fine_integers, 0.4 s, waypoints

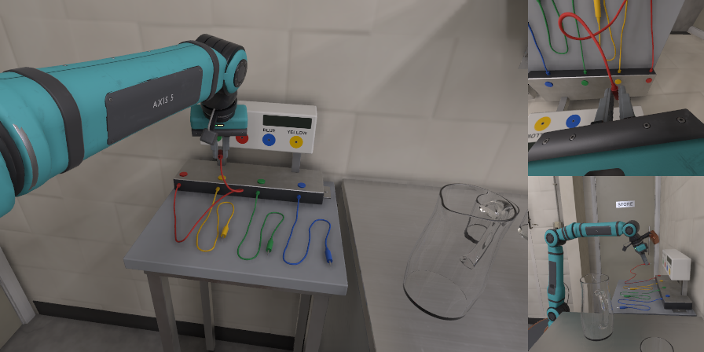R 743 144 1069, 31 25 -92, -60 80 1, 11. Camera 229 -245 1374, 77 41 -50, 49 -87 3
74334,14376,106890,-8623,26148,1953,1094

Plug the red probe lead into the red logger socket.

79537,13202,106858,-5146,26839,1113,48
